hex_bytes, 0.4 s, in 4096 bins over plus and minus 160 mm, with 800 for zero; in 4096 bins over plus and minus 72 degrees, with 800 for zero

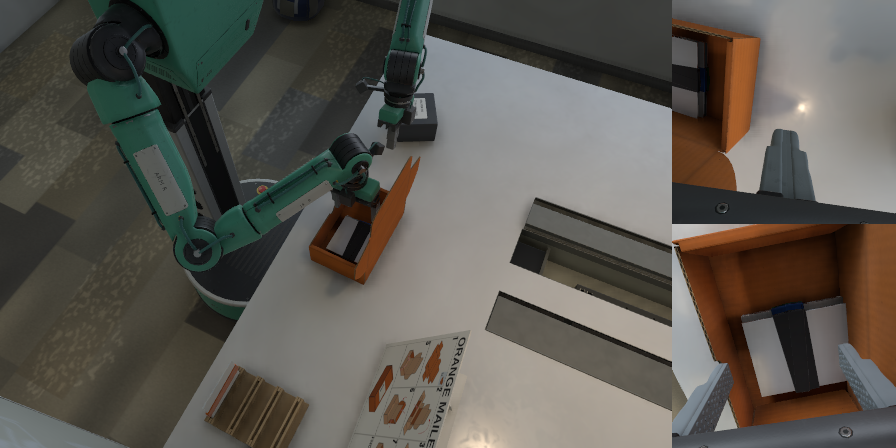R 16 1106 688, 6 100 -3, 88 -6 -48, 90. L 108 1072 863, -8 96 -27, 46 28 84, 0. Base. Camera 1218, -3 86 51, 100 3 0

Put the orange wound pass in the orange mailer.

52E7976948037FE7FF81D7FE8097FF800800800FF0800800800
